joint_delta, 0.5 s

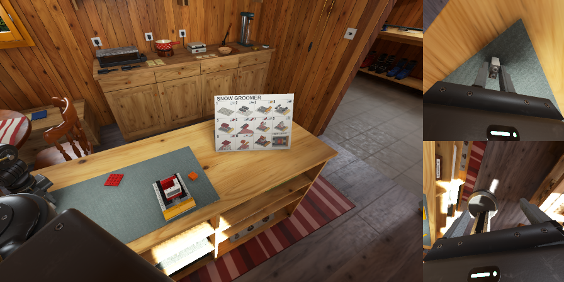R joints 136 41 -119 116 -78 31 159, 460 -305 381, 0 0 -100, 0 -100 0, 110. L joints 84 104 -125 74 -50 12 -21, 124 783 39, 0 0 -100, 100 10 0, 24. Torso joints 787. Base. Head 28 42. Camera 124 40 690, 66 35 -67, 47 -88 0

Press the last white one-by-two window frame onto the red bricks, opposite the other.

L502495487496511504504500 B500500500 E499500
